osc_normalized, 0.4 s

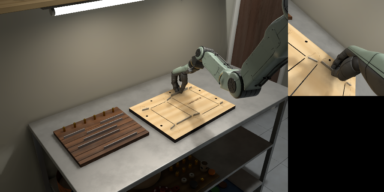R 723 -158 38, 0 0 -100, 99 15 0, 0, tips 20 46 149, 31 64 149, 8 62 150, -14 51 67. Camera -299 771 798, 71 -49 -50, -57 -82 -1

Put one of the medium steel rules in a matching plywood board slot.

[0.000, -0.001, 0.000, 0.000, 0.000, 0.000, 0.86, 0.001, -0.057, 0.006, 0.000, 0.045, 0.006, 0.001, 0.052, 0.006, 0.000, -0.003, 0.013]
